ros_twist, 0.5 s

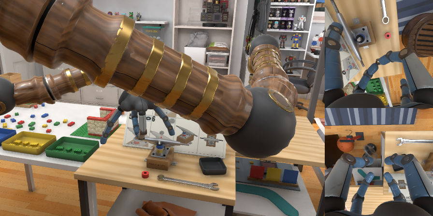R 655 -599 162, 0 0 -100, 69 72 0, 50, tips 0 -35 179, 35 0 178, 0 35 178, -35 0 178. L 645 -228 126, 1 0 -100, -84 -54 0, 10, tips 0 14 163, 121 0 175, 0 -16 164, -121 0 175. Base. Camera -173 -537 543, 91 25 -34, 27 -96 2

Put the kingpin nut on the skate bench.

right_twist: {linear: {x: 0.000, y: 0.000, z: 0.000}, angular: {x: 0.00, y: 0.00, z: 0.00}}
right_gripper: {position: 0.050}
right_thumb: {thumb_x: 0.000, thumb_y: 0.000, thumb_z: 0.000}
right_index: {index_x: 0.000, index_y: 0.000, index_z: 0.000}
right_middle: {middle_x: 0.000, middle_y: 0.000, middle_z: 0.000}
right_ring: {ring_x: 0.000, ring_y: 0.000, ring_z: 0.000}
left_twist: {linear: {x: -0.045, y: 0.069, z: -0.020}, angular: {x: -0.01, y: -0.01, z: -1.10}}
left_gripper: {position: 0.000}
left_thumb: {thumb_x: 0.000, thumb_y: 0.000, thumb_z: 0.000}
left_index: {index_x: 0.000, index_y: 0.000, index_z: 0.000}
left_middle: {middle_x: 0.000, middle_y: 0.001, middle_z: -0.002}
left_ring: {ring_x: 0.000, ring_y: 0.000, ring_z: 0.000}
cmd_vel: {linear: {x: 0.000, y: 0.000}, angular: {z: 0.000}}
